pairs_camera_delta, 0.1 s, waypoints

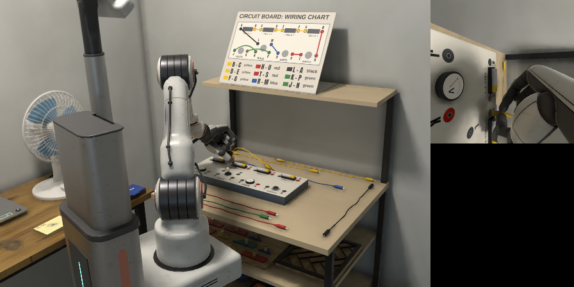R 77 65 1911, 73 65 19, 5 -34 94, 0, tips 25 53 155, 27 78 157, 10 63 90, -15 61 80, -32 59 73. Camera 1519, -5 -94 -34

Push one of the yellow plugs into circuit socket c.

position x=+1 y=+2 z=+1 rotation rx=-0.1 ry=+0.0 rz=+0.0 grip=+1 thumb thumb_x=+1 thumb_y=+6 thumb_z=-3 index index_x=+1 index_y=-7 index_z=-3 middle middle_x=+0 middle_y=+0 middle_z=+0 ring ring_x=+0 ring_y=+0 ring_z=+0 little little_x=+1 little_y=+0 little_z=+0
